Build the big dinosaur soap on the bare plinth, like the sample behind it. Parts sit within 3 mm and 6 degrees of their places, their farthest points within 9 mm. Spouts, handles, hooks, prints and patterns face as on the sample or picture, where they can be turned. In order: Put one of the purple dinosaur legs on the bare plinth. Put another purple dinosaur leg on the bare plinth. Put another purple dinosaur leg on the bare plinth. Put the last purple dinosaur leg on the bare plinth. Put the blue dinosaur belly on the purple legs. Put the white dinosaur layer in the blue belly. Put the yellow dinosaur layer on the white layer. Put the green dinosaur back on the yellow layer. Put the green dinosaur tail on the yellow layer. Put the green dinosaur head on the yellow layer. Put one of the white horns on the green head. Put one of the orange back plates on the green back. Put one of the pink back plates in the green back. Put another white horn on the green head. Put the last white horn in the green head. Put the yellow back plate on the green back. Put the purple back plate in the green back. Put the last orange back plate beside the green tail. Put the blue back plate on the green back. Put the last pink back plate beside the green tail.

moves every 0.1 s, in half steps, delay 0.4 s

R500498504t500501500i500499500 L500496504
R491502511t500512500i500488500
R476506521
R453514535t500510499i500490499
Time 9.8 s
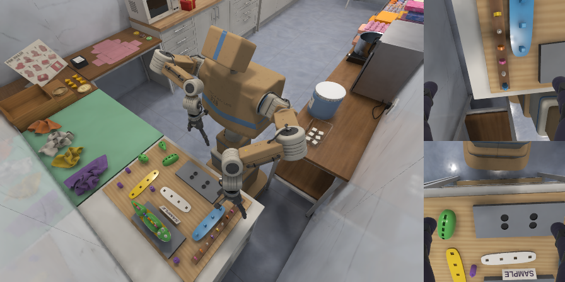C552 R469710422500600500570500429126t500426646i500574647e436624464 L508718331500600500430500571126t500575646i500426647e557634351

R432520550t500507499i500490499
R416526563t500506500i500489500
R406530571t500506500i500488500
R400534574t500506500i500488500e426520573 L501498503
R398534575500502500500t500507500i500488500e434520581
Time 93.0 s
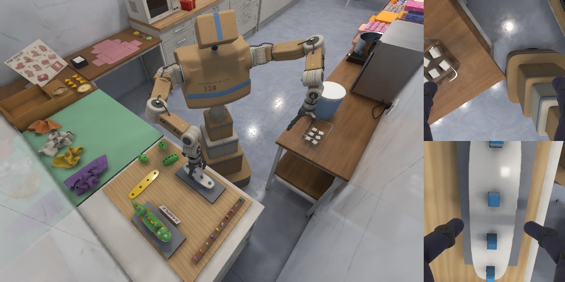C552 R466747388501600499564500577067t500457646i500542647e426656420 L611718441500600500404500471126t500575646i500426647e617634493

R383530499502570501500
R385536500500574500500e431522521
R383536499500574500500
R383536501500574500500
R384536502499574502500
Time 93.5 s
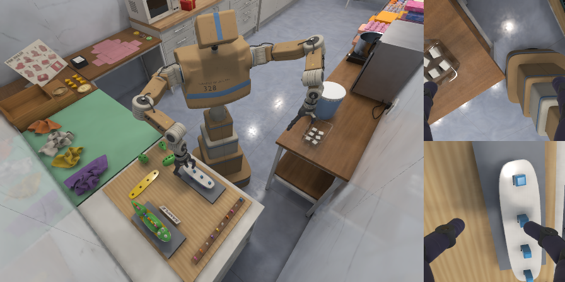C552 R447743388501600499583500555067t500458646i500541647e410654423 L611718441500600500404500471126t500575646i500426647e617634493

R385536500499574502500
R387536501500572500500
R385536500500566500500
R393534501499556502500
R411528500499536502500
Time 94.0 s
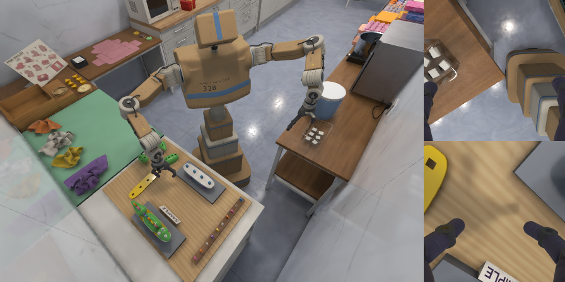C552 R416753387501600499600499490067t500458646i500541647e391661430 L610718441500600500404500471126t500575646i500426647e617634493

R433520500499518502500
R456510501
R477504503
R490500502
hold
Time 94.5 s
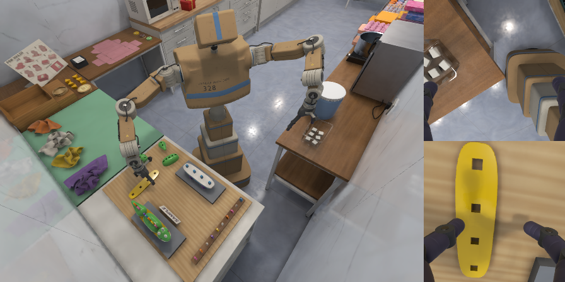C552 R388763387500600500581500441067t500458646i500541647e384668435 L610718441500600500404500471126t500575646i500426647e617634493

hold
hold
R500496504
hold
R502504505
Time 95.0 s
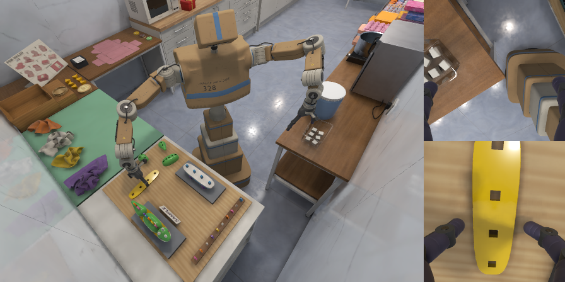C552 R381765386500600500579500439067t500458646i500541647e384669435 L610718441500600500404500471126t500575646i500426647e617634493

R504512506
R502518505501500498500
R503516503
R503512503
R501506503
R500502504
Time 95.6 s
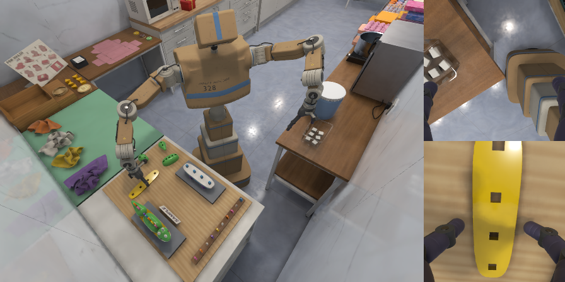C552 R381767387500600500579500439067t500458646i500541647e385670435 L610718441500600500404500471126t500575646i500426647e617634493

hold
hold
R501496503
hold
R501500503
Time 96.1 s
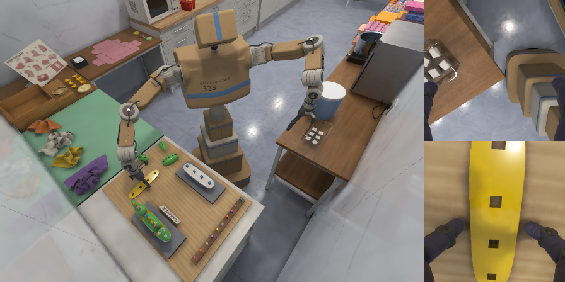C552 R382770387501600500579500439067t500458646i500541647e386673434 L610718441500600500404500471126t500575646i500426647e617634493

R501502503
R503504503
R503504503
R500496504
hold
hold
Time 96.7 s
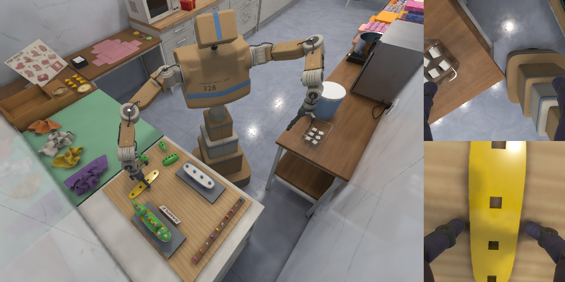C552 R382771387501600500579500439067t500458646i500541647e386673434 L610718441500600500404500471126t500575646i500426647e617634493

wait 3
Rt500503500i500496500
Rt500505500i500495500
Rt500505500
Rt500505500i500495500
Rt500505500i500495500
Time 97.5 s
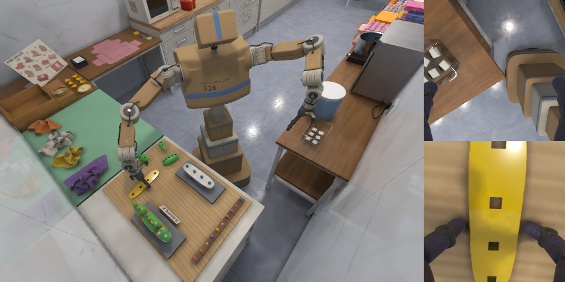C552 R381771387501600500579500439066t500458646i500541646e386673434 L610718441500600500404500471126t500575646i500426647e617634493

Rt500505500i500495500
Rt500499500i500495500
Rt500509498i500487498
Rt500521495i500470492
Rt500531489i500458483
Ri500458483
Rt500526492i500464487
Rt500522493i500466487
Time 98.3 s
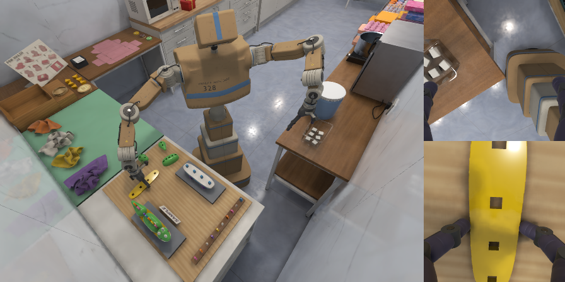C552 R382771387501600500579499439053t500465646i500535647e386673434 L610718441500600500404500471126t500575646i500426647e617634493

Rt500523492i500465486
Rt500524492i500464486
R500502504t500525491i500463484
R507488505i500461484
R516470504
R538454503500492500500
R563450504500482500500
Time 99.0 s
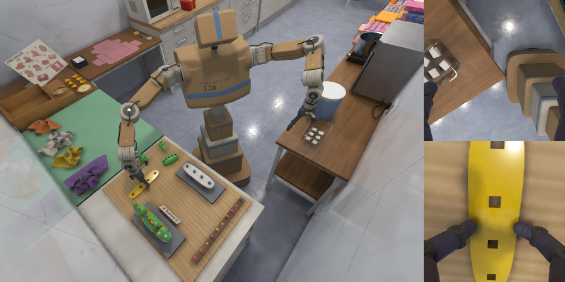C552 R382770387501600500579500439039t500473644i500529645e386673434 L611718441500600500404500471126t500575646i500426647e617634493

R586448505500466500500t500526490i500461482
R602450505500448500500
R608454506500436500500
R610456506502430501500
R611456505502428501500e555468466 Le498502495
